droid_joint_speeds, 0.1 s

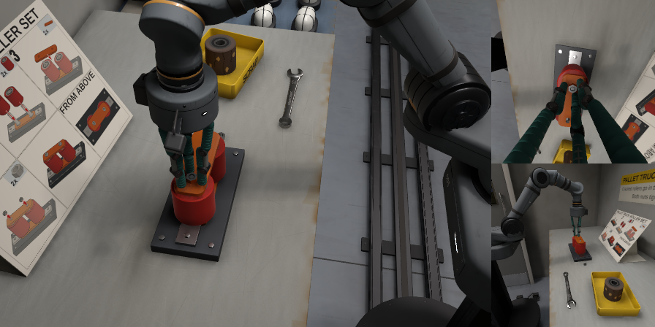R joints 28 -46 32 81 -22 80 35, 588 56 125, 0 0 -100, 64 77 0, 24. Torso joints 723. Base. Camera 408 599 757, 11 -67 -73, -99 -17 1

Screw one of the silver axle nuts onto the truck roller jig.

[0.01, -0.02, 0.04, -0.06, -0.02, 0.04, -2.24, 0.81, 0.000, 0.000, 0.000, 0.00]
